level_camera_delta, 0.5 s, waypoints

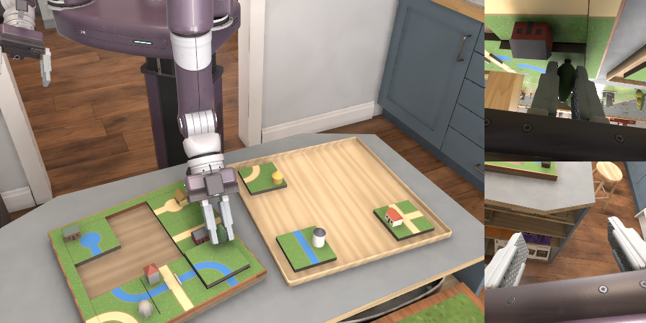R -509 477 946, 23 50 -84, -77 -43 -47, 94. L -39 630 588, 21 74 -64, 95 0 31, 20. Base. Camera 688, 0 61 79, 100 0 0

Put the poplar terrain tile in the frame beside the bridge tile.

R500500500500500500500 L502510500500500500480 B500500500
